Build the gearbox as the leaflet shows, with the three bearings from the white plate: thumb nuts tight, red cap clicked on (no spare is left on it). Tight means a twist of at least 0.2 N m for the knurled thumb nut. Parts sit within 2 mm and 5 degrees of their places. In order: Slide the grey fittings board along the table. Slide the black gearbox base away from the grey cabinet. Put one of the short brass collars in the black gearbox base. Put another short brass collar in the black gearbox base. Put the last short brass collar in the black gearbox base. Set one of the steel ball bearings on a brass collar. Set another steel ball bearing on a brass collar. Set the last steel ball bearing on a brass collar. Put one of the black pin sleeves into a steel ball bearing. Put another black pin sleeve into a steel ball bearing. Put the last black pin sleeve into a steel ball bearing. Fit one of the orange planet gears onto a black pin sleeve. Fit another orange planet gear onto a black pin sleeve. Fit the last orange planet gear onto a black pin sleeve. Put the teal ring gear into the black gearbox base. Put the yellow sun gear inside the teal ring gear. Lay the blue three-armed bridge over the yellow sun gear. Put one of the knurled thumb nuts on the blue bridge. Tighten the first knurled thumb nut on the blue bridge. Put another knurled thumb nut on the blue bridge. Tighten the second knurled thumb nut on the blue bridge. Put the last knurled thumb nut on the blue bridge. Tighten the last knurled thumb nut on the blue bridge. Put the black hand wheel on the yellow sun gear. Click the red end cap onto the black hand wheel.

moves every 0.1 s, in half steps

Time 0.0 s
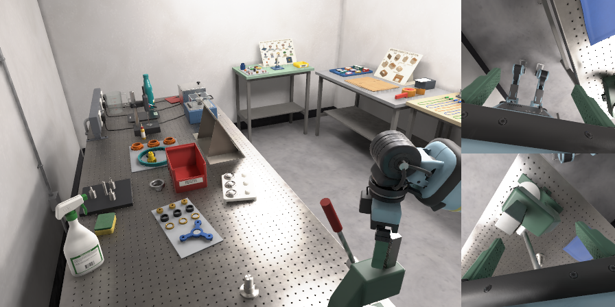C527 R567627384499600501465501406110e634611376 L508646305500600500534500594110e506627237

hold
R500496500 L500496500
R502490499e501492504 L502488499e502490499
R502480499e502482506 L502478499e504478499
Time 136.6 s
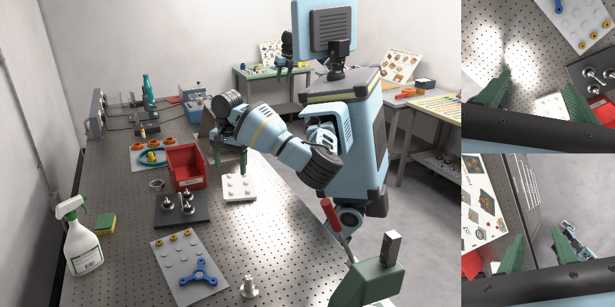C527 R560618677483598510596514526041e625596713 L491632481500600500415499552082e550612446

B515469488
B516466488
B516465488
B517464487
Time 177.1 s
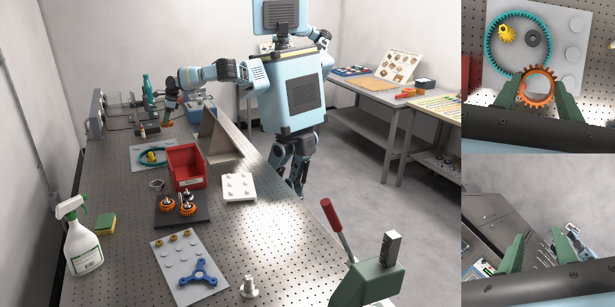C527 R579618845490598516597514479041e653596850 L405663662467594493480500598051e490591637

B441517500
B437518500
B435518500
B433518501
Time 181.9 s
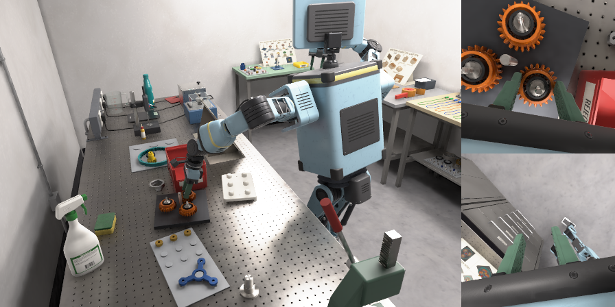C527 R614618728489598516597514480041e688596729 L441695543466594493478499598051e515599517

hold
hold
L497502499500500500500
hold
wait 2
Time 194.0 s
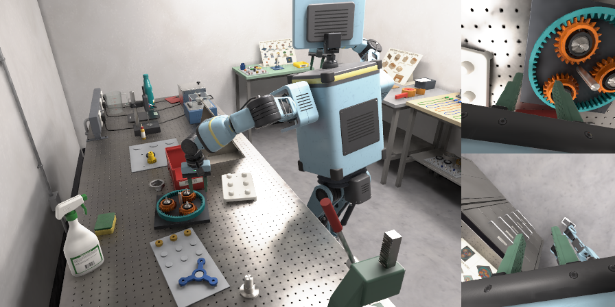C527 R614618727490598517597514480041e688596729 L456687539501600504401502490054e521598515

L453426570511480502500e477496512
L449430573511480502500e468498518
L446436576511480502500e463502522
L444448581511480502500e454508525
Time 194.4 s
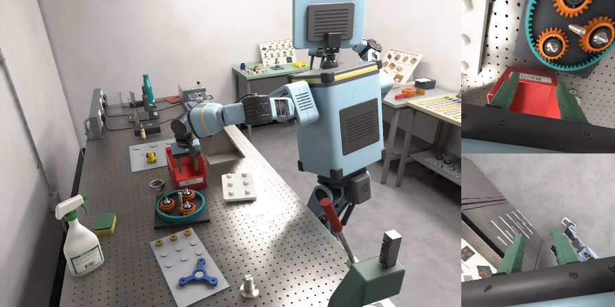C527 R614618728490598517597514480041e688596729 L445671554498599512403501474056e514597519

L440464587512480504500
L436480590512480504500
L435494591510482505500
L433498594510482505500
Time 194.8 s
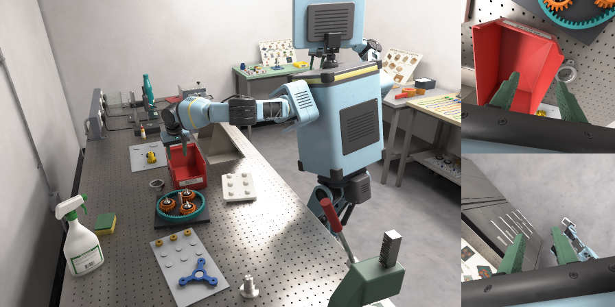C527 R614618727490598517597514480041e688596729 L431666574493598520408501461056e501601526

L433498594511480507500
L433500592511480507500
L432502590509480507500
L433506592509480507500
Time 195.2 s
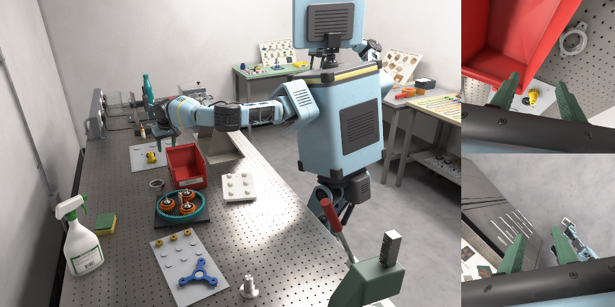C527 R614618727490598517597514480041e688596729 L416666594486596525415501447056e488611538

L433508592509480507500
L434510589510480509500
L434518589508480510500
L435532587508480510500e466554589
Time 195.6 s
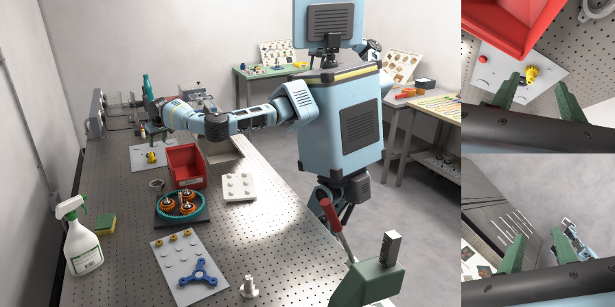C527 R614618727490598517597514480041e688596729 L401669614477593529424501435056e477627555

L438544583508480510500e474544588
L439548579508480510500
L443552573506482511500
L454540557503486509500
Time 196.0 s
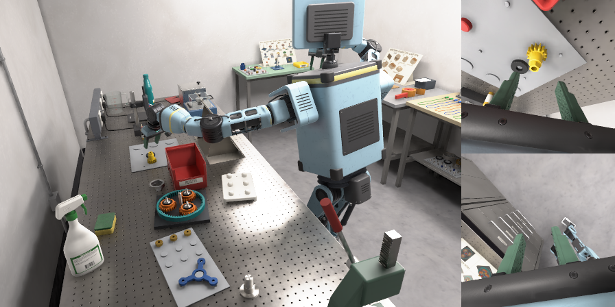C527 R614618727490598517597514480041e688596730 L388679632467589530434501425056e473636576

L469526539503490508500
L483512517
hold
L499500498
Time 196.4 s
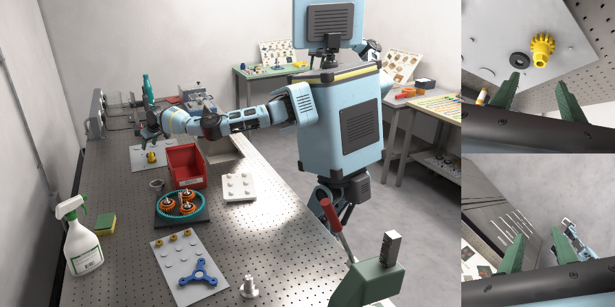C527 R614618728490598517597514480041e688596730 L384683637463588530438501422056e472637583

hold
L498504501500500500488
L497520503
L498536505
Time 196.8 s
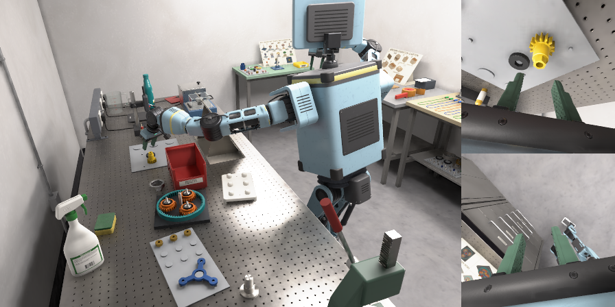C527 R614618727490598517597514480041e688596730 L384685637463588530438500422044e472638584

L499544503
L501542502
L501538502
L500530500
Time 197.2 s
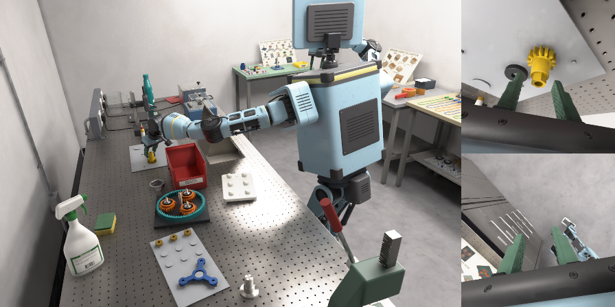C527 R614618727490598517597514480041e688596730 L384694638463588530438500422044e473641586

L500518500
L500508500
hold
L500500500500500500474
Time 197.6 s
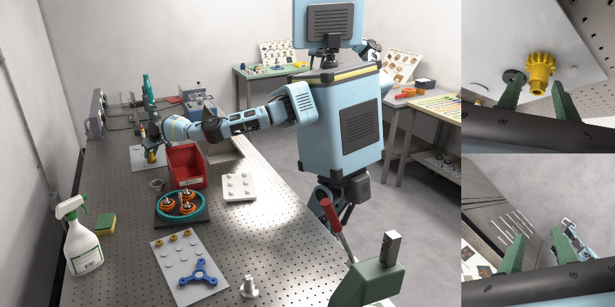C527 R614618727490598517597514480041e688596730 L384696638463588530438500422044e473642587

hold
L500500500
hold
hold
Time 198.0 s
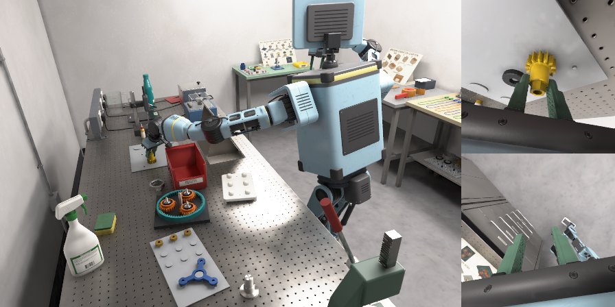C527 R614618727490598517597514480041e688596730 L384696638463588530438500422027e473642587

L502484499
L504462501
L519440510500504500500
L539428520500512500500
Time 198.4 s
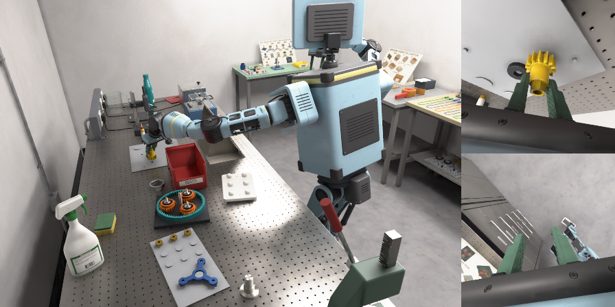C527 R613618728490598517597514480041e688596730 L386689639463588531437500422027e473640583

L555424529500518500500
L563428535500520500500
L566430538500520500500
L566430538499520498500
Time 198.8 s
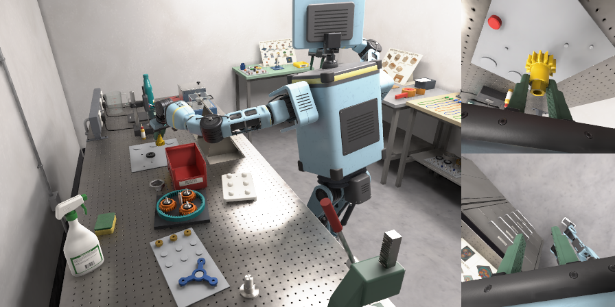C527 R614618727490598517597514480041e688596730 L399673646467588535427499432027e473635574

L566432536499520498500
L566434536502520499500
L556444531502518499500
L540458524499514498500
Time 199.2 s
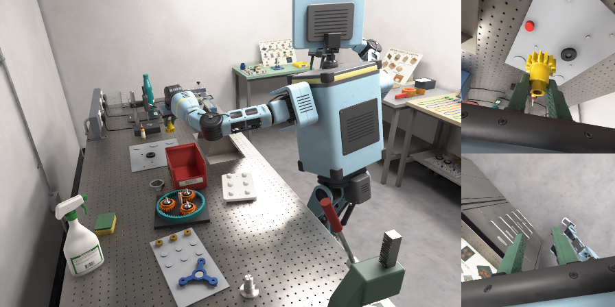C527 R614618727490598517597514480041e688596730 L412659653472588539418500443027e473632573

L524476515499508498500
L508490506
hold
hold
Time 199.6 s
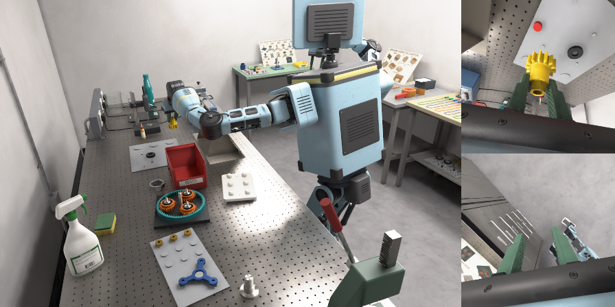C527 R614618728490598517597514480041e688596730 L415656655475588540416500446027e472632574

hold
B497501506
B488504520
B478508537
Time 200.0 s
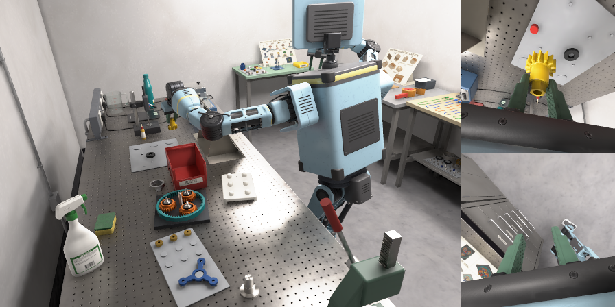C527 R611618727489598516597514482041e686596729 L415656649474588539417500444027e474632568

B469511551
L500496489503500501500 B464513558
B464513558
L503500503 B470511550
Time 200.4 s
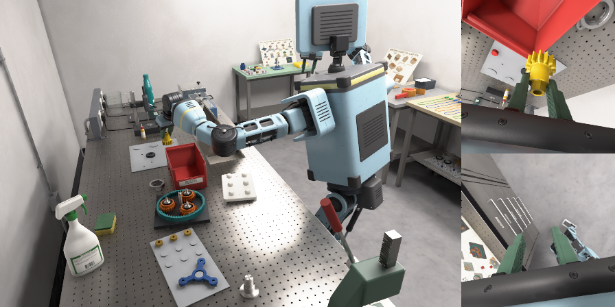C527 R597617708487598514599514499041e670596725 L416656599467588535428500431027e488632531

B479507537
B489503519
B497503507
B500508508
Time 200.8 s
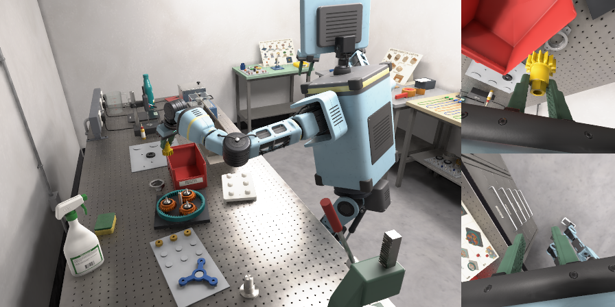C527 R592618701486598513599514506041e663596723 L420656579464588532433500426027e496632515

B498515518
B495522528
B492528534
B491531538
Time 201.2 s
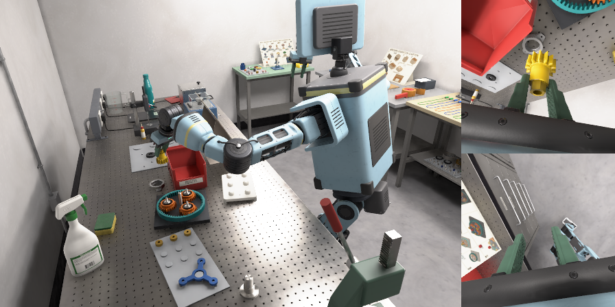C527 R579618691485598512598514513041e648596718 L417656556462588529439500421027e498632499

B491532540
B491532540
B492530538
B493526534
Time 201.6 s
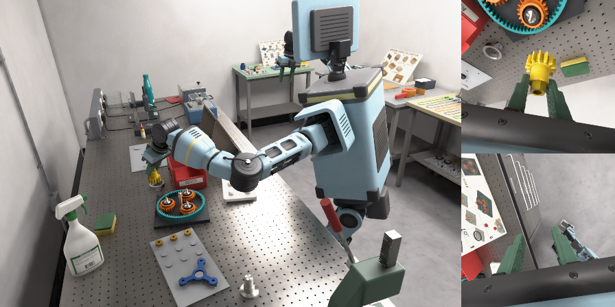C527 R561618673483598510596514525041e627596708 L416656519459588525449500414027e504632472

B495521527
B496515519
B498508510
hold
